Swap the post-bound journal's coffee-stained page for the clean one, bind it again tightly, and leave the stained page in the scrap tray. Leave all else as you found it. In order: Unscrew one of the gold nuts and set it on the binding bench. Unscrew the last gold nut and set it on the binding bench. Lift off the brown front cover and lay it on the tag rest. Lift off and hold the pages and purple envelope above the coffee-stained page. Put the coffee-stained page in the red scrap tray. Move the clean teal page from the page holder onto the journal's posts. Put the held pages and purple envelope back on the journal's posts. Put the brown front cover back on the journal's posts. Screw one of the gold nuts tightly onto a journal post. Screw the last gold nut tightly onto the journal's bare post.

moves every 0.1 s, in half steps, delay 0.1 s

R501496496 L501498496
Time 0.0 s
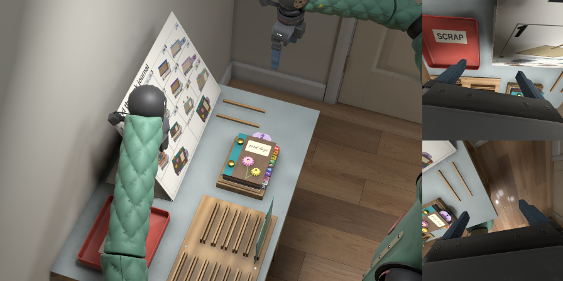C551 R555845604500600500548500588110e663844638 L466850509500600500548500588110e463847395

B495500500
R501496498 B483500500
B468500500
B455500501
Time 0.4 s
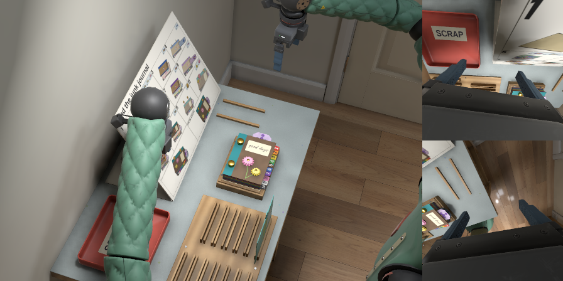C551 R558846602501600500548500588110e666844636 L470851507501600499548500588110e466847393

L508490494 B449500501
B451500500
B459500500
B473500500
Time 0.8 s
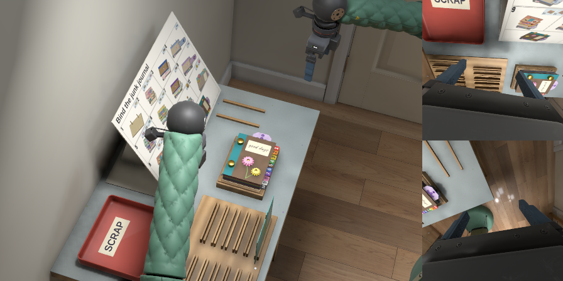C551 R580844590500600500548500588110e687844625 L491849495500600500548500588110e487847381

B488500500
hold
hold
hold
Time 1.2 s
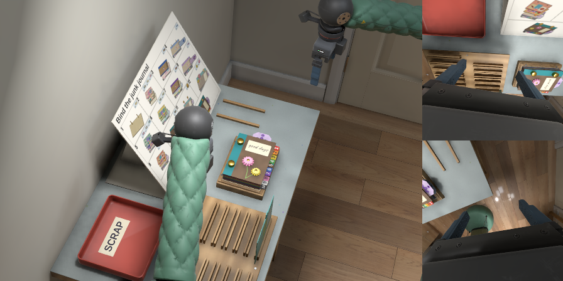C551 R580846589500600500548500588110e689844623 L492851495500600500548500588110e490847380

hold
R505494495
hold
hold
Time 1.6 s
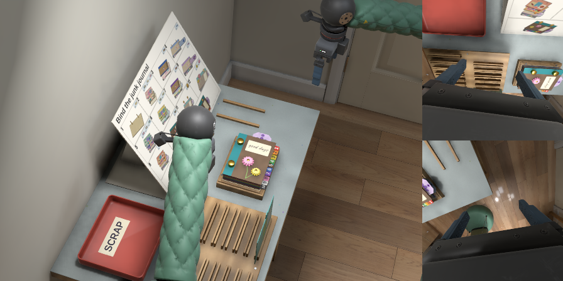C551 R581845589500600500548500588110e690844623 L493850494500600500548500588110e490847380

hold
hold
R495498488500512500500e487494501 L498494485e499484487
R483500477500524500500e481480501 L492492469e498462460
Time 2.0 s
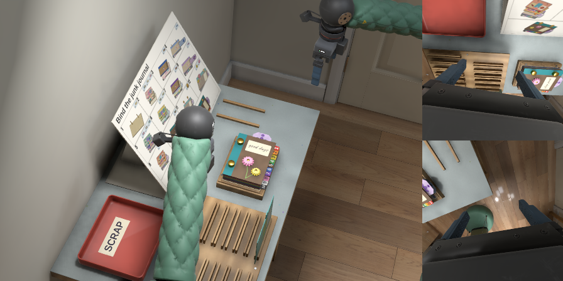C551 R581846589500600500549500587110e690844623 L493850494500600500548500588110e490847380

R467504460500534500500 L481486441
R454508446500540500500e450466503 L475482421e508422407
R440514437500542500500e442444499 L471484414e516388393
R436510429501546502500e426452497 L472476412e523404398
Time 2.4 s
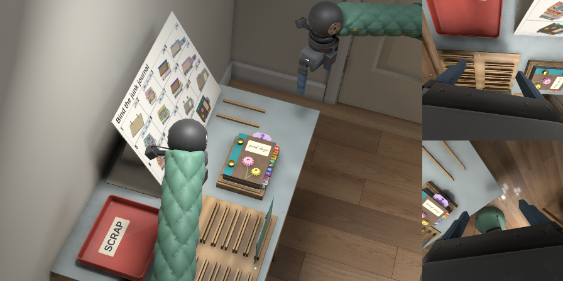C551 R572848580501600500571500571110e683838624 L488848481500600499548501588110e491835365

R437514427502544501500e413482493 L482486437e516458440
R434516429500544500500e405496491 L487490461e508490471
R430516428499546502500 L494496482
R434514429499544502500e409488484
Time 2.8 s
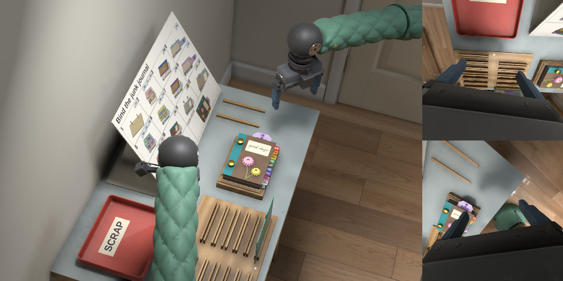C551 R558852565501600500590499543110e666831623 L484845469500600500548500588110e495822348

R435514425499544502500e412472481
R435512425499544502500e407478475
R437512427500544500500e406494473
R435514427500546500500e403496468
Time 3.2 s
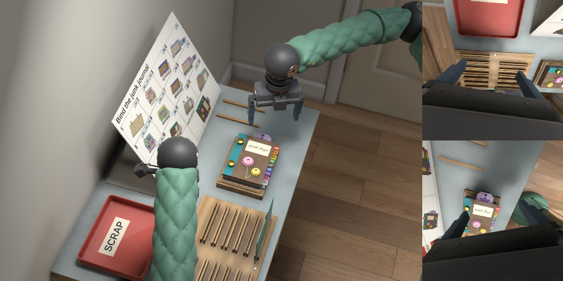C551 R541856547501600500600499506110e642826617 L485845469500600500548500588110e495822347

R439514434499544502500
R449512443499542502500
R465506460499538502500
R480502476499528502500
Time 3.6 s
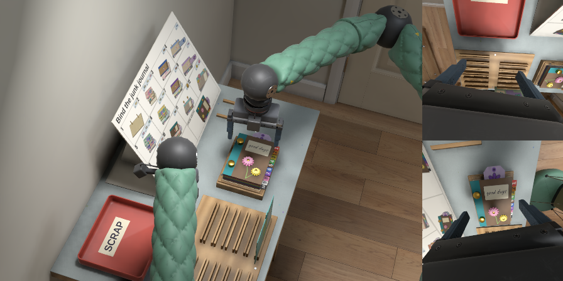C551 R530859535500600500597500474110e627825611 L484846469500600500548500588110e495822347

R493500488499514502500
R499498496500506500500 L502496501
R502498501
hold
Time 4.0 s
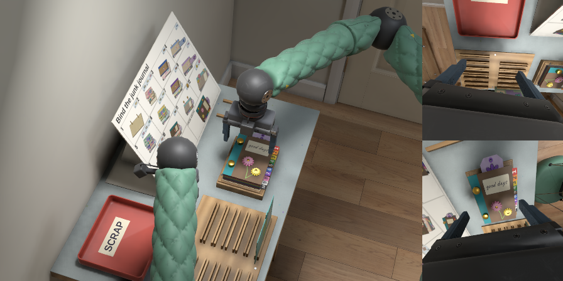C551 R528859533500600500594500467110e625825610 L484845469500600500548500588110e495822347

hold
hold
R504496501 L504496501
R504494499 L506494500
R504494499
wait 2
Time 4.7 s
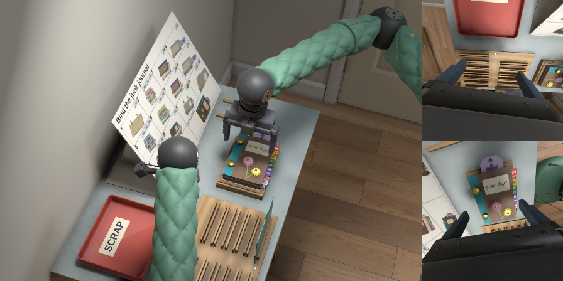C551 R529859533500600500595500467110e626824610 L485845469500600500548500588110e495822347

hold
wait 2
R501498504500524500493
R499500510499552502473
R495504517499574502500
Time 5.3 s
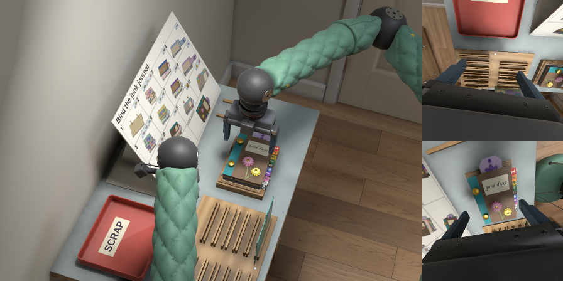C551 R528859534500600500590500455110e626824611 L485845469500600500548500588110e495822347

R493506525500588500460e502498501
R489508532500594500465e504494501
R488512538500598500465
R489518534500596500500
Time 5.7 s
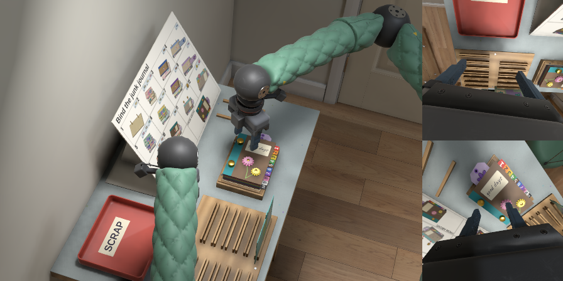C551 R526861539500600500550500414050e628823611 L485845469500600500548500588110e495822347

R491520527499596502500
R496522515501598502500
R501522504502592501500
R502522501500578500500e494508498
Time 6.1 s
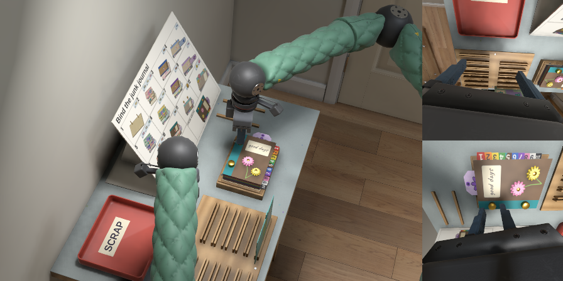C551 R524866545500600500479500402032e630825612 L485845469500600500548500588110e495822347

R502520499500564500500e496504499
R502514501500536500500
R502510501
hold
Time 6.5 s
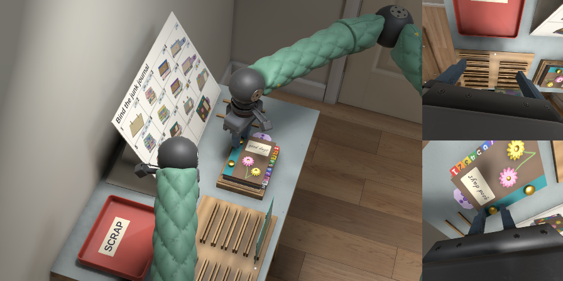C551 R524871545500600500437500422032e630825612 L485845469500600500548500588110e495822347

R502498499500500500468
hold
hold
hold
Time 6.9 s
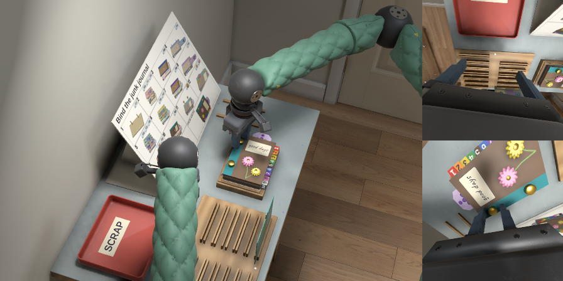C551 R524871545500600500437500422024e630825612 L485845469500600500548500588110e495822347

hold
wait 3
R502498499500456500500
R502498499500414500500
R502498501500398500500
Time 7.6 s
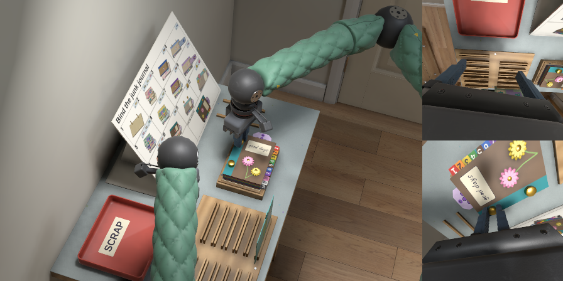C551 R524871545500600500447500415016e630826612 L485845469500600500548500588110e495822347

R502498501500398500500
R502498501500400500500e494508498
R502498501500398500500
R502498499500398500500
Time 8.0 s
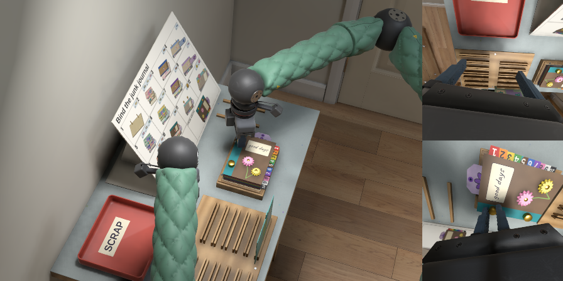C551 R524871545500600500521500402016e630827612 L485845469500600500548500588110e495822347

R502498499500400500500
R502498499500398500500e494510498
R502498499500400500500
R502498499500398500500
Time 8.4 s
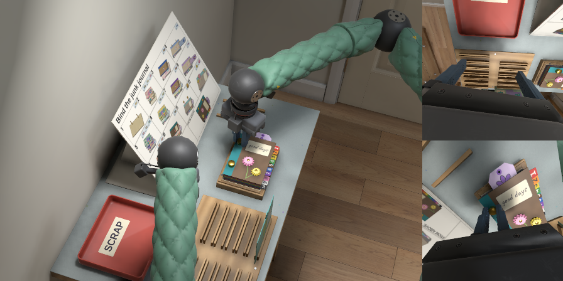C551 R524871545500600500583500445016e630829613 L485845469500600500548500588110e495822347

R502498499500398500500
R502498499500398500500e489506495
R502498499500400500500
R502498499500398500500
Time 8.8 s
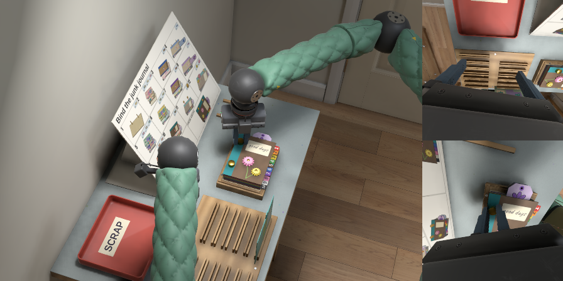C551 R524871545500600500598500518016e630830612 L485845469500600500548500588110e495822347

R502498499500398500500
R502498499500398500500
R502498499500398500500e489508495
R502498499500396500500
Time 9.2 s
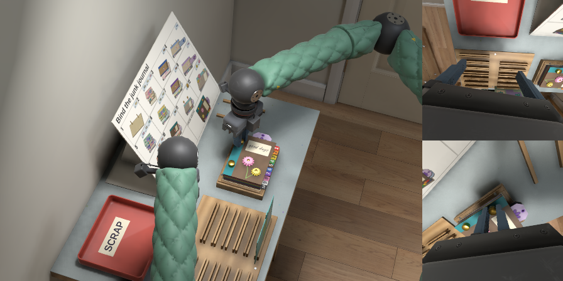C551 R524871545500600500558500581016e630831612 L485845469500600500548500588110e495822347

R502498499500398500500
R502498499500400500500 L502496501
R502498499500406500500e491504495
R502498501500440500500 Le497502512
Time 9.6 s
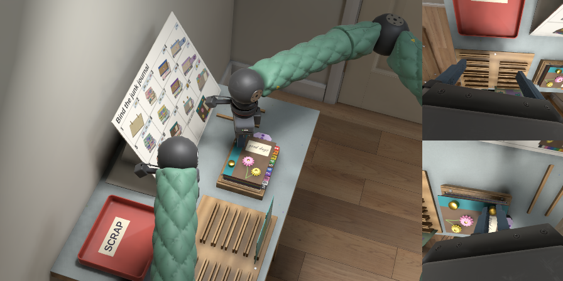C551 R524871545500600500485500599016e629833612 L485845469500600500548500588110e495822347

Re494508498
hold
R502498499500500500500
R502498499500500500515
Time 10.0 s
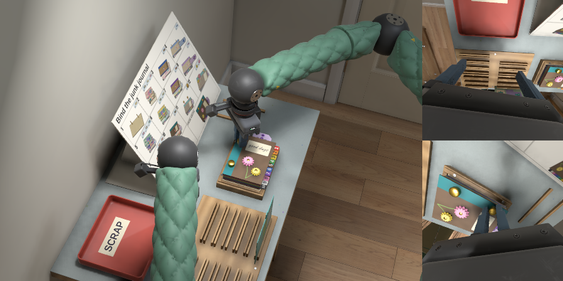C551 R524871545500600500459500591016e629832612 L485845469500600500548500588110e495821347

R502498499500500500509
hold
hold
R502496501500508500500
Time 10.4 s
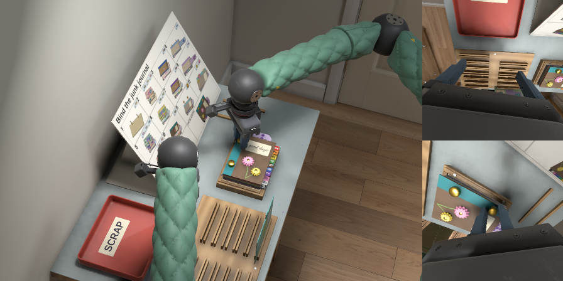C551 R524871545500600500459500591025e629832612 L485845469500600500548500588110e495821347

R502496501500546500500
R502496501500588500500
R502496499500606500500
R502498499500608500500e496498499
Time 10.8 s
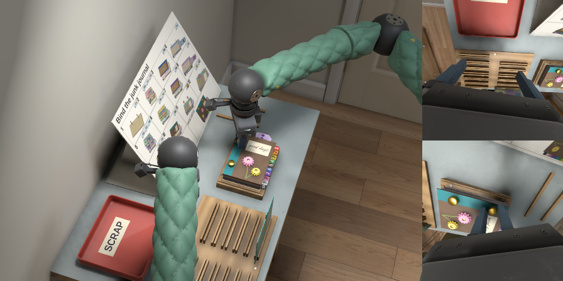C551 R524871545500600500493500600025e629832612 L485845469500600500548500588110e495821347

R502498501500608500500
R502496501500610500500
R502498499500610500500
R500496500499612502500e493498496
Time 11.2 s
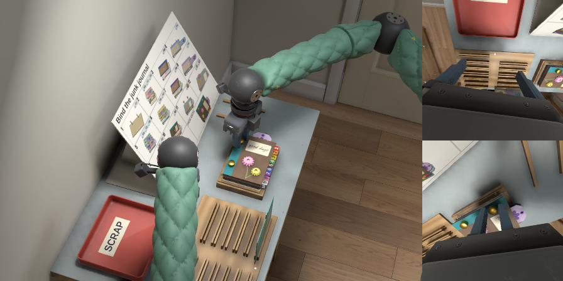C551 R524871545500600500567500574025e629831612 L485845469500600500548500588110e495820347

R502498501499608502500
R504496501500610500500
R502496499500610500500
R502498499500608500500e491496495
